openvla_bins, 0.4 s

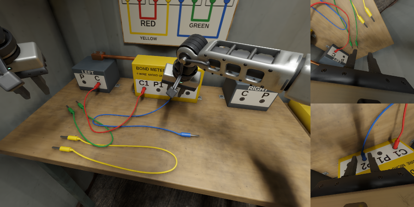R 71 -43 539, -9 40 91, -96 -27 2, 32. L -301 -31 362, -18 49 86, -89 30 -35, 32. Base. Head 18 41. Camera 396, 0 -76 -65

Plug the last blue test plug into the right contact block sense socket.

129 137 110 121 172 161 75 128 128 128 128 128 128 73 128 128 128 128 128
